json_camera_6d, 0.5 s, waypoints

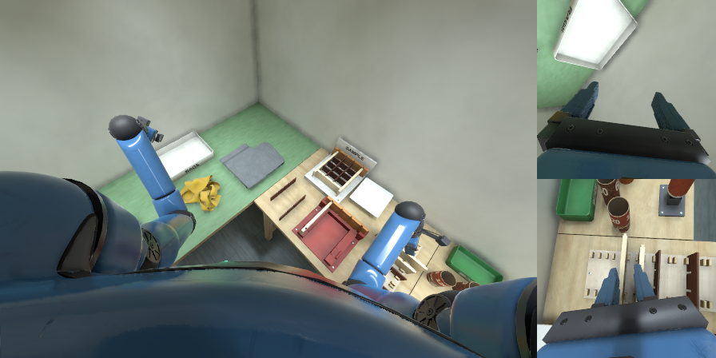R 556 270 699, 45 72 53, -57 69 -46, 28. L -485 -190 713, -36 -21 91, -83 -38 -41, 94. Base. Camera 861, 0 -52 -85
{"right": {"position": [0.556, 0.270, 0.699], "rotation": [0.694, 0.097, -0.714, -0.565, 0.687, -0.457], "gripper": 0.028}, "left": {"position": [-0.485, -0.190, 0.713], "rotation": [-0.433, 0.901, 0.035, -0.827, -0.381, -0.415], "gripper": 0.094}, "base": [0.000, 0.000, 0.000]}

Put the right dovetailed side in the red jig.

{"right": {"position": [0.609, 0.314, 0.710], "rotation": [0.516, 0.149, -0.843, -0.741, 0.571, -0.352], "gripper": 0.028}, "left": {"position": [-0.485, -0.190, 0.713], "rotation": [-0.432, 0.901, 0.035, -0.826, -0.381, -0.415], "gripper": 0.094}, "base": [0.000, 0.000, 0.000]}
